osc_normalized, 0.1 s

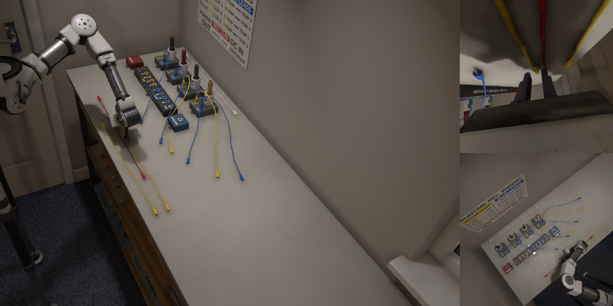R 610 65 875, 0 77 -64, -100 0 -1, 21. Base. Camera 228 -1294 2047, 42 59 -69, 86 -49 10

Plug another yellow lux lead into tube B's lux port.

[-0.003, 0.008, -0.019, 0.000, 0.000, 0.000, 0.62, 0.000, 0.000, 0.000]
